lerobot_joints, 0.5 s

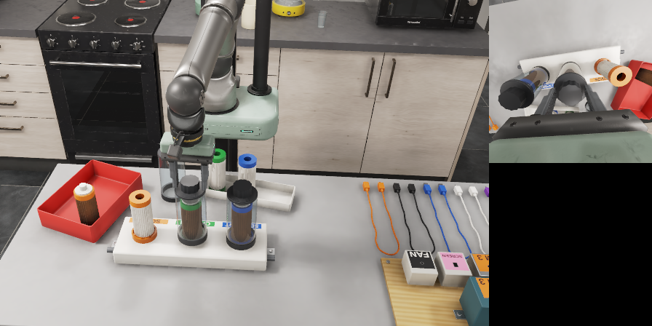R joints -16 39 -26 72 17 72 173, 651 7 214, 0 0 -100, -5 -100 0, 55. Torso joints 579. Base. Camera 1514 161 911, -81 -3 -59, -5 100 2
{"j1.pos": -15.7, "j2.pos": 39.2, "j3.pos": -25.5, "j4.pos": 72.2, "j5.pos": 16.7, "j6.pos": 72.2, "j7.pos": 172.7, "grip.pos": 50, "t1.pos": 579.4, "forward.pos": 0.0, "left.pos": 0.0, "turn_left.pos": 0.0}

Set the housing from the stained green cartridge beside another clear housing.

{"j1.pos": -15.6, "j2.pos": 39.2, "j3.pos": -25.4, "j4.pos": 72.2, "j5.pos": 16.6, "j6.pos": 72.2, "j7.pos": 172.3, "grip.pos": 7, "t1.pos": 579.4, "forward.pos": 0.0, "left.pos": 0.0, "turn_left.pos": 0.0}
